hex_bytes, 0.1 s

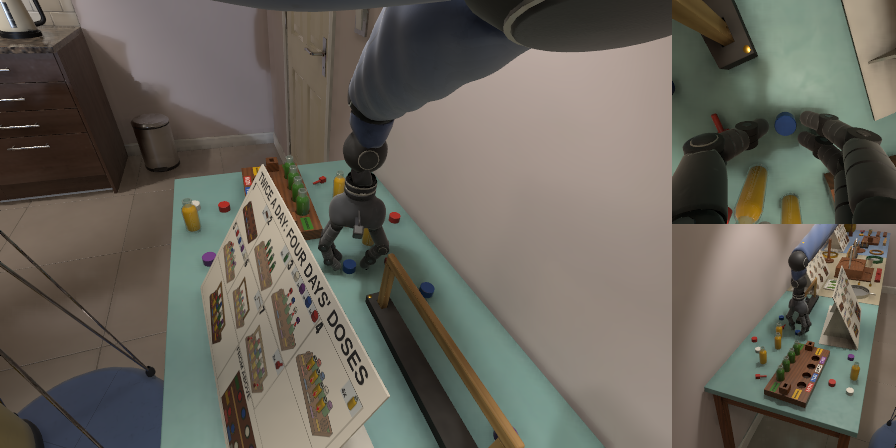R 63 513 520, -1 100 0, -99 -1 11, 39, tips 0 -32 176, 15 30 178, -15 30 178. Camera 543, 4 62 78, 100 -6 0

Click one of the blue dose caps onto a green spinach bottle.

8047FF819800800800BDA800800800800800800800800800
